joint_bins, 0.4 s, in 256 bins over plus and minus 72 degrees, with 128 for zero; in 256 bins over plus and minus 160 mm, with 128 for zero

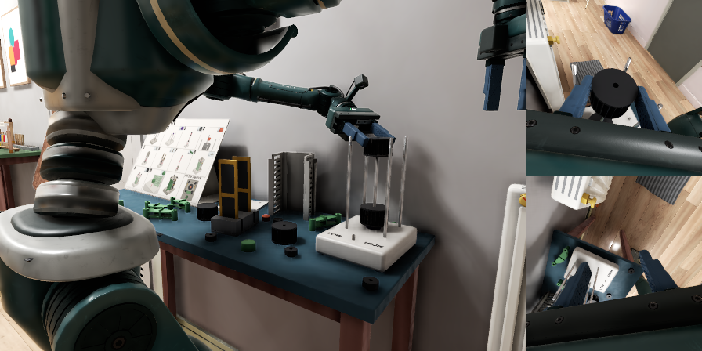R joints 97 65 -83 91 -87 103 -110, 466 -392 302, 0 0 -100, -69 -73 0, 67. L joints 81 5 -96 59 -26 57 -85, 470 -170 232, -35 -85 -40, -93 38 2, 58. Torso joints 396. Base. Camera -184 -521 285, 67 72 -18, 73 -68 0

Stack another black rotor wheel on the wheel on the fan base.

128 128 128 128 128 128 128 156 120 125 128 121 126 129 121 123 128 128 128 128
